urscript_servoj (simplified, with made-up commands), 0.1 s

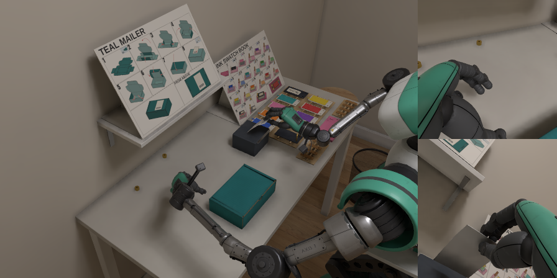R joints 88 54 -118 113 -43 -70 125, 591 -162 162, 87 7 -48, 48 5 88, 0, tips 16 46 123, 24 57 125, 6 57 124, -10 43 57, -22 42 52. L joints 48 43 -34 70 92 -54 4, 625 229 86, -8 -67 -74, -99 12 0, 61, tips 15 -8 124, 23 -85 126, 6 -84 125, -10 -40 66, -21 -39 60. Torso joints 257. Base. Camera -48 921 1112, 50 -57 -64, -76 -65 -1
right: servoj([1.5300, 0.9391, -2.0533, 1.9742, -0.7511, -1.2158, 2.1827])
right: rq_move(255)
right: set_thumb([0.016, 0.046, 0.123])
right: set_index([0.024, 0.057, 0.125])
right: set_middle([0.006, 0.057, 0.124])
right: set_ring([-0.010, 0.043, 0.057])
right: set_little([-0.022, 0.042, 0.052])
left: servoj([0.8303, 0.7508, -0.5986, 1.2181, 1.6143, -0.9374, 0.0659])
left: rq_move(92)
left: set_thumb([0.015, -0.008, 0.124])
left: set_index([0.023, -0.085, 0.126])
left: set_middle([0.006, -0.084, 0.125])
left: set_ring([-0.010, -0.040, 0.066])
left: set_little([-0.021, -0.039, 0.060])
set_torso([0.257])
set_base([0.000, 0.000, 0.0000])

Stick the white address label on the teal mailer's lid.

right: servoj([1.5823, 0.8852, -2.0413, 2.0436, -0.5853, -1.2161, 2.0246])
right: set_thumb([0.018, 0.062, 0.116])
right: set_index([0.022, 0.048, 0.122])
right: set_middle([0.006, 0.049, 0.120])
right: set_ring([-0.011, 0.043, 0.057])
left: servoj([0.8304, 0.7490, -0.5985, 1.2151, 1.6162, -0.9395, 0.0513])
left: rq_move(118)
left: set_thumb([0.015, -0.014, 0.124])
left: set_index([0.023, -0.081, 0.126])
left: set_middle([0.007, -0.080, 0.125])
left: set_little([-0.022, -0.039, 0.059])
